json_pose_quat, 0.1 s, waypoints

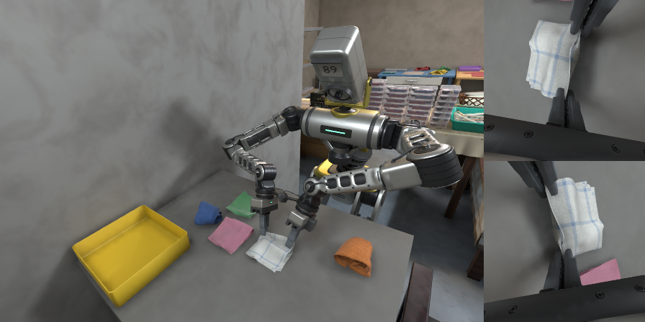R 466 -74 33, 39 23 -89, 91 7 42, 3. L 458 26 33, 43 -16 -89, -90 -7 -42, 3. Base. Camera 943 330 637, -63 -63 -45, -68 73 -8
{"right": {"position": [0.466, -0.074, 0.033], "rotation": [0.074, 0.645, 0.728, 0.221], "gripper": 0.003}, "left": {"position": [0.458, 0.026, 0.033], "rotation": [0.093, -0.698, 0.675, -0.218], "gripper": 0.003}, "base": [0.000, 0.000, 0.000]}

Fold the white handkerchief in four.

{"right": {"position": [0.466, -0.073, 0.034], "rotation": [0.065, 0.643, 0.729, 0.226], "gripper": 0.028}, "left": {"position": [0.458, 0.027, 0.033], "rotation": [0.102, -0.698, 0.675, -0.218]}}
